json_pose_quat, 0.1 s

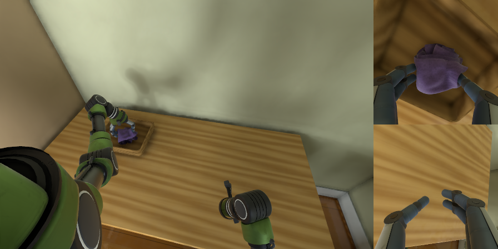R 400 -69 855, 49 -22 -84, 40 -80 44, 25, tips 0 -21 145, 12 20 147, -12 20 147. L 582 592 812, 2 1 -100, 61 -80 0, 75, tips 0 47 146, 12 -45 147, -12 -46 147. Base. Head 21 47. Camera 108 31 1566, 64 24 -73, 36 -93 0
{"right": {"position": [0.400, -0.069, 0.855], "rotation": [0.179, 0.925, 0.256, 0.216], "gripper": 0.025, "thumb": [0.000, -0.021, 0.145], "index": [0.012, 0.020, 0.147], "middle": [-0.012, 0.020, 0.147]}, "left": {"position": [0.582, 0.592, 0.812], "rotation": [0.003, -0.948, -0.320, -0.011], "gripper": 0.075, "thumb": [0.000, 0.047, 0.146], "index": [0.012, -0.045, 0.147], "middle": [-0.012, -0.046, 0.147]}, "base": [0.000, 0.000, 0.000], "head": [0.364, 0.819]}

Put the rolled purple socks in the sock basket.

{"right": {"gripper": 0.024, "middle": [-0.012, 0.021, 0.146]}, "left": {"position": [0.570, 0.581, 0.844], "rotation": [0.003, -0.947, -0.320, -0.019], "gripper": 0.074, "index": [0.012, -0.046, 0.146], "middle": [-0.012, -0.045, 0.147]}, "head": [0.364, 0.821]}
